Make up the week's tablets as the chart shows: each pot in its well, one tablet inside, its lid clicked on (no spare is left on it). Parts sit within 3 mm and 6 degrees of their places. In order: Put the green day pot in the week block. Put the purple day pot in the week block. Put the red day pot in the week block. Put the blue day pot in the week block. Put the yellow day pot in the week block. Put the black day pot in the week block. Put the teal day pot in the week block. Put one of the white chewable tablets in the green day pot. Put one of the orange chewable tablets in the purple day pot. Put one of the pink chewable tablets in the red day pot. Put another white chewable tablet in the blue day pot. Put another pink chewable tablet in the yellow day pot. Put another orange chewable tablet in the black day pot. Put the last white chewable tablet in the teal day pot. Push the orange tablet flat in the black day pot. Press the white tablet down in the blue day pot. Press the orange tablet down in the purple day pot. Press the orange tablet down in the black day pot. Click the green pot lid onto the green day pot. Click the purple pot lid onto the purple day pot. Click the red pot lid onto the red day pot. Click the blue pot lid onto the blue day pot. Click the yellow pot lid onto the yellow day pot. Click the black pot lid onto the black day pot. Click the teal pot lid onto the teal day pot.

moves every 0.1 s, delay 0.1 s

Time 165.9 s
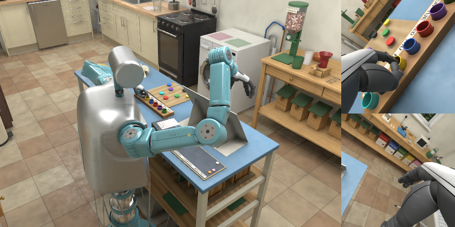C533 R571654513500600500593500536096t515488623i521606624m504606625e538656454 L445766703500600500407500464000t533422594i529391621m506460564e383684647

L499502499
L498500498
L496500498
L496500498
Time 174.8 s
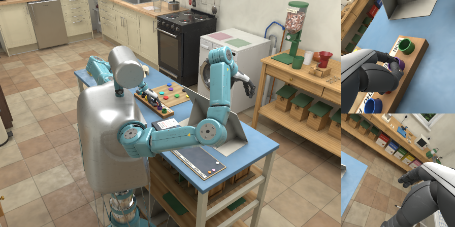C533 R571654513500600500593500536096t515488623i521606624m504606625e538656454 L468764673487599497403487481000t533422594i529390622m506460564e390679651

L496500505
hold
L499499501
L500497500
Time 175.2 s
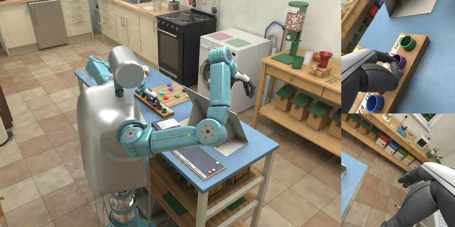C533 R571654513500600500593500536096t515488623i521606624m504606625e538656454 L466764674488599497403487481000t533422594i529390622m506460564e390679650

L500495501
L498495502
L498498503
L498502502
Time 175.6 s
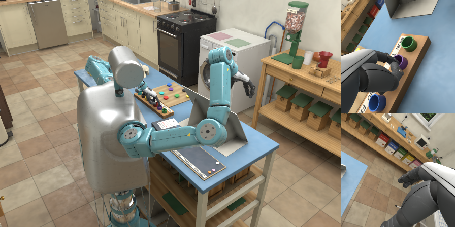C533 R571654513500600500593500536096t515488623i521606624m504606625e538656454 L466762675488599497403487481000t533422594i529390622m506460564e389678650

L500505501
L500505500
hold
L502500497
